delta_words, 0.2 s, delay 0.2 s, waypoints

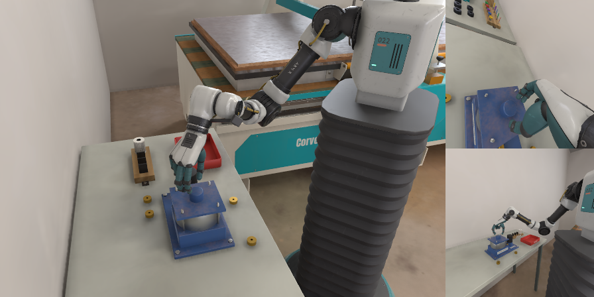R -84 581 757, -1 100 0, -47 0 -88, 48, tips 15 15 124, 23 78 125, 6 78 126, -10 40 66, -21 39 59. Base. Camera 754, 0 53 85, 100 1 0

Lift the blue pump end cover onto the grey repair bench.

R right 9 down 25 near 7 tipaway 0 close 1t500501500i500500500m500499500r500500500l501500499 B500500500
